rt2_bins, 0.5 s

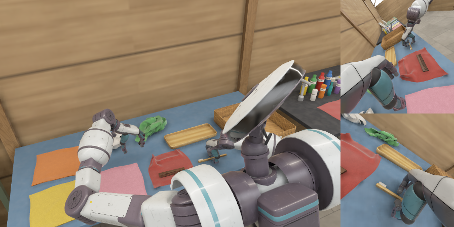R 672 -214 806, -1 0 -100, 100 -8 -1, 10, tips 24 37 133, 26 80 135, 8 54 93. L 797 208 954, 0 -2 -100, -17 98 -2, 75, tips 21 -10 153, 29 -105 155, 6 -106 155. Base. Camera -342 420 1898, 78 -30 -55, -38 -92 -4

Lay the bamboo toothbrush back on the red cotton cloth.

0 128 128 122 128 128 128 235 128 128 128 128 128 128 128 128 128 128 128 128 128 128 128 95 128 128 128 128 128 128 128 128 128 128 128 128
